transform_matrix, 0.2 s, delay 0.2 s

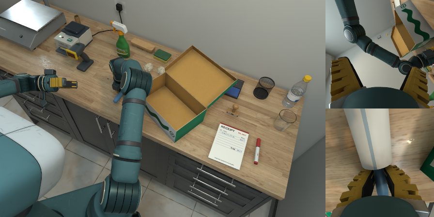R 653 -298 27, 0 -1 -100, -71 -71 0, 18. L 544 -89 283, -31 -95 2, 55 -20 -81, 87. Camera -177 -213 1045, 53 -21 -82, -31 -95 3
right matrix: 0.708 -0.707 0.001 0.653 -0.707 -0.708 -0.005 -0.298 0.004 0.003 -1.000 0.027; gripper: 0.018
left matrix: -0.772 0.554 -0.312 0.544 0.244 -0.195 -0.950 -0.089 -0.587 -0.809 0.016 0.283; gripper: 0.087

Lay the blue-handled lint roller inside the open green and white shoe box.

right matrix: 0.781 -0.625 0.000 0.654 -0.625 -0.781 -0.004 -0.298 0.003 0.003 -1.000 0.080; gripper: 0.011
left matrix: -0.671 0.675 -0.307 0.548 0.204 -0.229 -0.952 -0.099 -0.712 -0.702 0.016 0.278
